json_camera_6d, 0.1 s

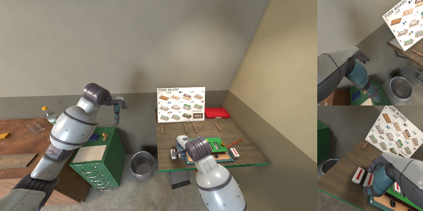R 139 294 672, 0 81 59, -5 -59 81, 54, tips 21 20 153, 34 95 155, 9 95 155. L -251 55 709, 0 80 61, -8 60 -79, 119, tips 21 13 152, 30 -130 154, 6 -130 154. Base. Camera 683, 0 -80 -61
{"right": {"position": [0.139, 0.294, 0.672], "rotation": [-0.999, 0.034, -0.041, -0.053, -0.590, 0.806], "gripper": 0.054, "thumb": [0.021, 0.020, 0.153], "index": [0.034, 0.095, 0.155], "middle": [0.009, 0.095, 0.155]}, "left": {"position": [-0.251, 0.055, 0.709], "rotation": [0.997, 0.047, -0.062, -0.078, 0.605, -0.793], "gripper": 0.119, "thumb": [0.021, 0.013, 0.152], "index": [0.030, -0.130, 0.154], "middle": [0.006, -0.130, 0.154]}, "base": [0.000, 0.000, 0.000]}

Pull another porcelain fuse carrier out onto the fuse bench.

{"right": {"position": [0.139, 0.294, 0.672], "rotation": [-0.999, 0.034, -0.041, -0.053, -0.589, 0.807], "gripper": 0.067, "thumb": [0.021, 0.013, 0.153], "index": [0.034, 0.101, 0.155], "middle": [0.009, 0.101, 0.155]}, "left": {"position": [-0.251, 0.055, 0.709], "rotation": [0.997, 0.047, -0.062, -0.078, 0.605, -0.793], "gripper": 0.119, "thumb": [0.021, 0.013, 0.152], "index": [0.030, -0.130, 0.154], "middle": [0.006, -0.130, 0.154]}, "base": [0.000, 0.000, 0.000]}
